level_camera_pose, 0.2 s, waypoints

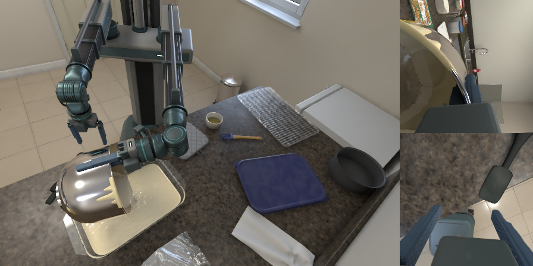R -332 678 515, 0 100 0, -100 0 -7, 80. L -228 480 277, -93 17 -33, -16 -99 -5, 3. Camera 767, 10 74 66, 99 -13 0
R417669379500600500400500493080 L443620319407517467484401495003

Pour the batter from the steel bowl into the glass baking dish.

R417670379500600500400500493080 L444618320407513467488401496000
